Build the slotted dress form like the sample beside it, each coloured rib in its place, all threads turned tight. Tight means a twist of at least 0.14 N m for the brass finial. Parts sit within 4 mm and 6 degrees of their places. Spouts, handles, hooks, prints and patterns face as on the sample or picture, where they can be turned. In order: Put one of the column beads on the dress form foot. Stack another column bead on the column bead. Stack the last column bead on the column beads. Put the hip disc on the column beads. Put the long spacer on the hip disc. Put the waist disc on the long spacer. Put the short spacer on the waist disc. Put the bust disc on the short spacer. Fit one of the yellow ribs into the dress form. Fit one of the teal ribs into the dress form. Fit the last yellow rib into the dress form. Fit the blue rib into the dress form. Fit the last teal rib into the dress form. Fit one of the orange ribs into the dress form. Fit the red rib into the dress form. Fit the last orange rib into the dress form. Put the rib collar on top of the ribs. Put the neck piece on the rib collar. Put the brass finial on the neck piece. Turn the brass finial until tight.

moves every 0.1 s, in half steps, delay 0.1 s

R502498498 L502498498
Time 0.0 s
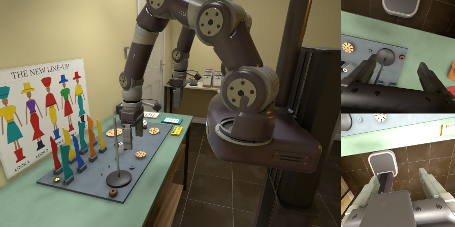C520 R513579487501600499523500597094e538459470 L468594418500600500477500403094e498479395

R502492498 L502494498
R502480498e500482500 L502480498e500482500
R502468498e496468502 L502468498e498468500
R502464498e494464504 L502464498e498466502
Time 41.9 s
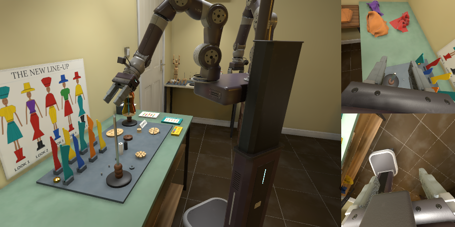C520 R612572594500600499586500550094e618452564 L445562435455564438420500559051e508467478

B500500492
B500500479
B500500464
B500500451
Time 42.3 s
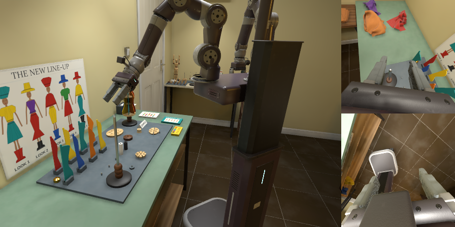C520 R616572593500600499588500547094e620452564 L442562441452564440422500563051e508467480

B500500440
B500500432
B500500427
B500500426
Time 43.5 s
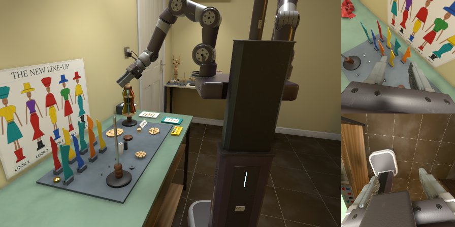C520 R658573570499600499600501501094e649452542 L435562514430564468459500591051e511467520

B495532466
B495538459
B495533465
B497519480
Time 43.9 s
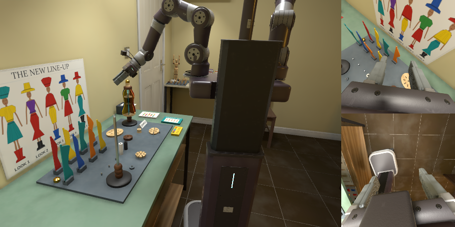C520 R652572561500600499600500492094e641452535 L424562527428564475468500595051e502468525

L512492502
hold
hold
hold
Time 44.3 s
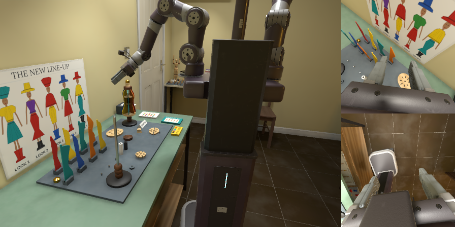C520 R652573559499600499599501489094e639453533 L423561530427564477470500595051e499467527

hold
hold
hold
hold
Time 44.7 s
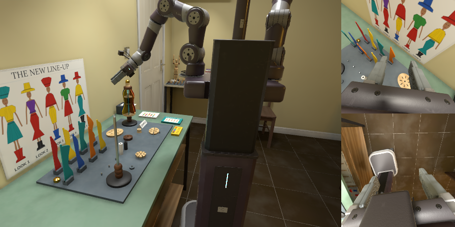C520 R650572559500600499599500490094e638452532 L421562530427564477470500595051e499467527

hold
L502510502502496496500
L496528504502492492500
L488554510505488484500
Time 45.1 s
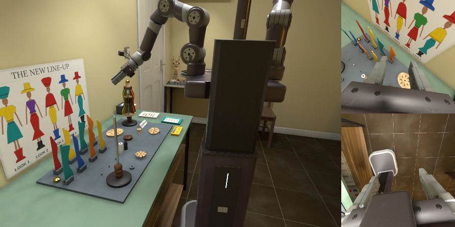C520 R651573559499600499599501490094e638452532 L422563531429566476468500595051e498468528

L483578515509482476500
L481604519513474470500
L483618523517470469540
L483626527521468467540
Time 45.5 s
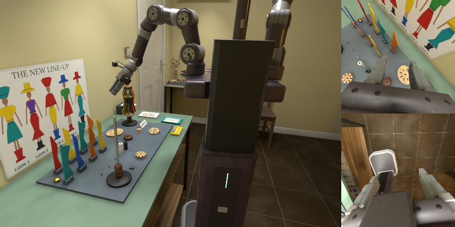C520 R651572559499600499599501490094e638452532 L418582534446579471453501589051e484476534

L481626527523468467540
L481626527525468467540
L483624529527468469540
L483624529529468473540
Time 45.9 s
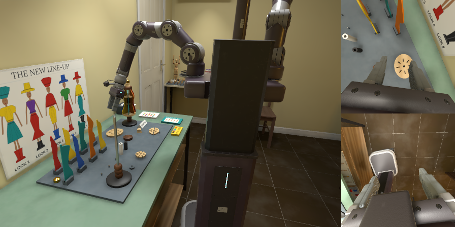C520 R651572560499600499599501490094e638452532 L414610540475594476433501575055e465495540

L485620527531468475523
L489608524529472479500
L491588518527478485500
L496562512520484491500
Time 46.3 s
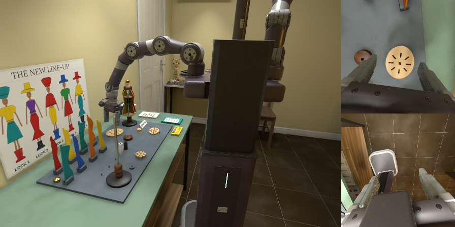C520 R651572560499600499599500490094e638452532 L410634546496600492419501558094e455520538

L498536506512490494500
L500516500
hold
L502498500502500500500
